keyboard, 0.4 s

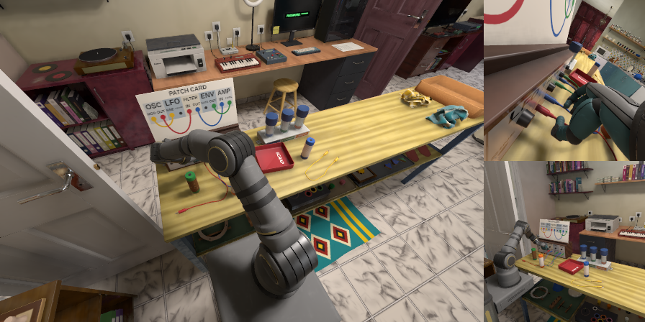R -170 600 506, 1 94 33, 94 -12 31, 10, tips 14 24 90, 14 56 91, 5 37 59. Base. Camera 669, 0 77 64, 100 0 0

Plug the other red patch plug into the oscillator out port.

> a6 r6 s3 q1 x1 middle 0 -1 1
